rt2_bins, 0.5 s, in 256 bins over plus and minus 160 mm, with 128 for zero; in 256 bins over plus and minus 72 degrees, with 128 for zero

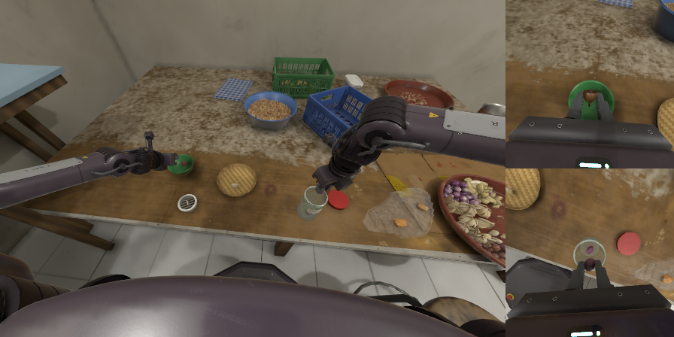R 433 -194 196, 10 4 -99, 41 -91 1, 20. L 595 405 109, 72 2 -70, 3 -100 0, 24. Base. Head 5 52. Camera 129 7 667, 61 5 -79, 9 -100 0

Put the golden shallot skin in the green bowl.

0 129 128 103 128 128 128 222 133 130 112 128 128 128 213 128 128 128 128 128
